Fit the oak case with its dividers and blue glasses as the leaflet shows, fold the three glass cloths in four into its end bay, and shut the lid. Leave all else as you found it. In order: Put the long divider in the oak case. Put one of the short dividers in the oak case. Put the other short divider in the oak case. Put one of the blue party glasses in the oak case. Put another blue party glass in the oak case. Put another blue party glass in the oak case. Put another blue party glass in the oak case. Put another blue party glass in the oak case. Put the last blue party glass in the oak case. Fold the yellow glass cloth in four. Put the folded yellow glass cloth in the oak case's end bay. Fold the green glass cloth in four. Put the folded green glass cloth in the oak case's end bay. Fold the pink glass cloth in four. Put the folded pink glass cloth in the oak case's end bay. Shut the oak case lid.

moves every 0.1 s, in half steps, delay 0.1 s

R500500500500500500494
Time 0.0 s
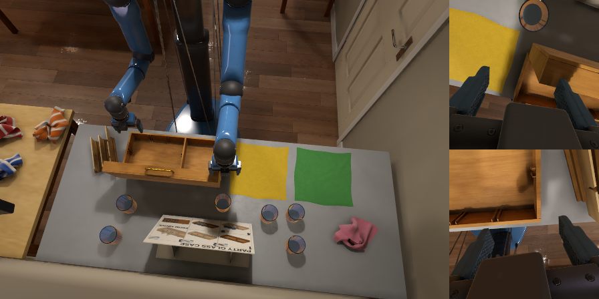C567 R387819410500600500400500500094e405775486 L500788347500600500400500499094e506754423

R493502496500498500500
R481504492500496500477
R463510485500492500500
R441516475500486500461
R427518467500482500500
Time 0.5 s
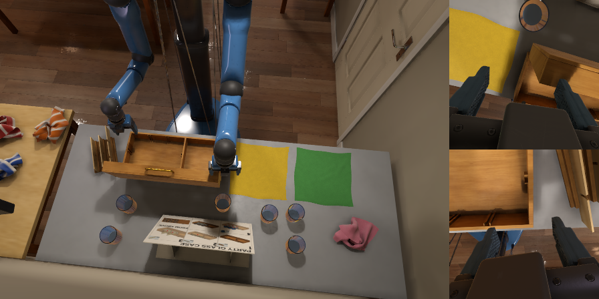C567 R381821407500600500400500495069e405776484 L500788347500600500400500499094e506754423

R423520465500482500471
R421522465500482500500
R421522465500480500488
R436530470499484502500
R454544480499490502500
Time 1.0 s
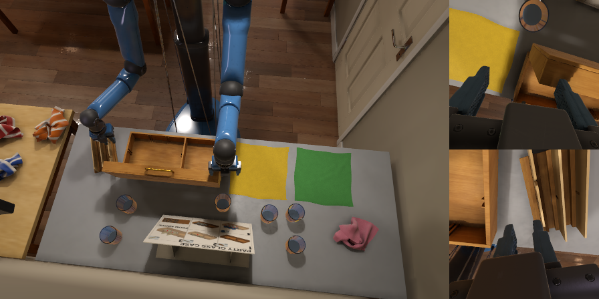C567 R359829397501600500403501476026e397774467 L499788347500600500400500499094e506754423

R473546490499494502500
R491536495
R500522500
hold
hold
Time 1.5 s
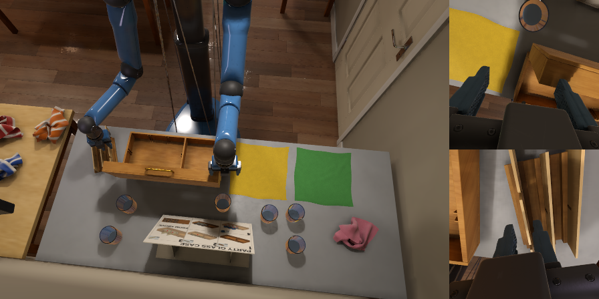C567 R355837396500600500404500473026e395774465 L500788347500600500400500499094e506754423

hold
R500502500
R500508500
R499514502502500501497
R499522502
R497530501
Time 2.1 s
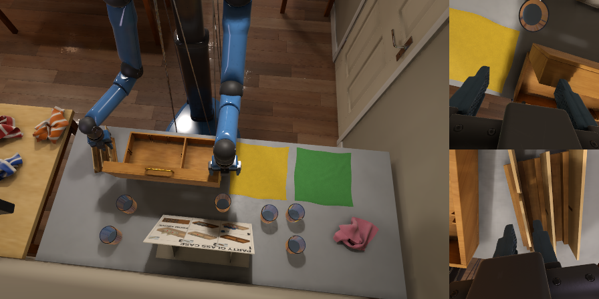C567 R355839396500600500404500473026e395774465 L500788347500600500400500499094e506754423

R497532501
R497532501500500500496
R500526500
R500518500
hold
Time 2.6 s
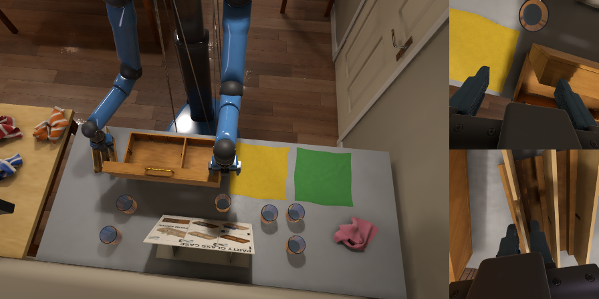C567 R355847396500600501404500473019e394773463 L499788347500600500400500499094e506754423

R499502502
hold
hold
R500498500500500500481
hold
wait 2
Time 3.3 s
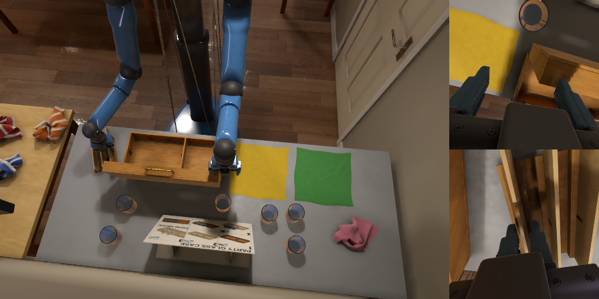C567 R355848396500600501404500473011e394773463 L500788347500600500400500499094e506754423

hold
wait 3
R502498501
R500494500
R500488500
R500480500
